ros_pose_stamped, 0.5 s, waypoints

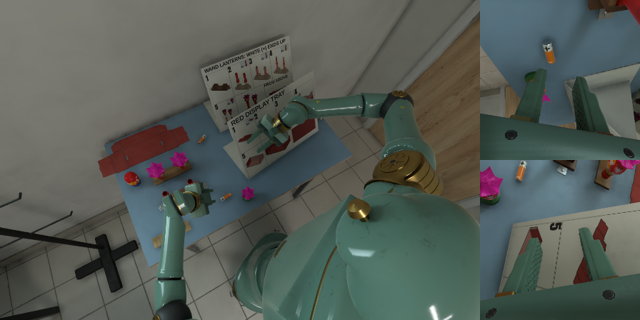R 427 -252 183, 33 57 -75, 88 9 46, 42. L 444 -10 105, -8 -53 -84, 77 -57 29, 30. Base. Camera 223 131 997, 23 -34 -91, -78 -62 3
right_pose: {position: {x: 0.4272, y: -0.2519, z: 0.1833}, orientation: {x: -0.579, y: -0.735, z: -0.350, w: 0.048}}
right_gripper: {position: 0.0419}
left_pose: {position: {x: 0.4435, y: -0.0100, z: 0.1051}, orientation: {x: 0.872, y: 0.399, z: -0.155, w: 0.236}}
left_gripper: {position: 0.0298}
base: {forward: 0.0000, left: 0.0000, turn_left: 0.000}

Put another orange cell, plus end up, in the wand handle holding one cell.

right_pose: {position: {x: 0.4273, y: -0.2519, z: 0.1833}, orientation: {x: -0.579, y: -0.735, z: -0.350, w: 0.048}}
left_pose: {position: {x: 0.4290, y: -0.0235, z: 0.0629}, orientation: {x: 0.785, y: 0.558, z: -0.221, w: 0.152}}
base: {forward: 0.0000, left: 0.0001, turn_left: 0.000}
